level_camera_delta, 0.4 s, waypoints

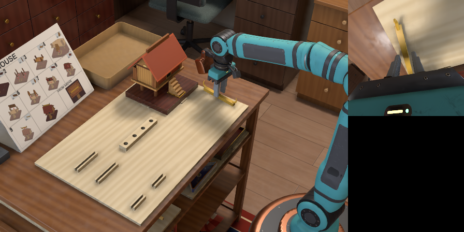R 206 1214 1591, 0 100 0, -68 0 -73, 30. Base. Camera 2116, 1 64 76, 100 -2 0

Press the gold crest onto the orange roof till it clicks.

R499516500500500500500 B500500500
